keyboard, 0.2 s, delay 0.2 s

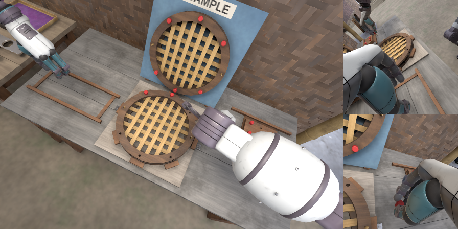R 237 594 256, 1 100 1, 82 -1 57, 5, tips 22 46 152, 34 73 154, 8 70 154. L -364 528 436, 3 100 0, -89 2 45, 42, tips 21 -26 153, 29 -89 154, 6 -89 155. Base. Camera 729, 12 87 47, 99 -13 0

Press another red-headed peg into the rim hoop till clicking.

R> a46 w1 x5 thumb 1 2 -1 index 0 -1 0 middle 0 -1 0
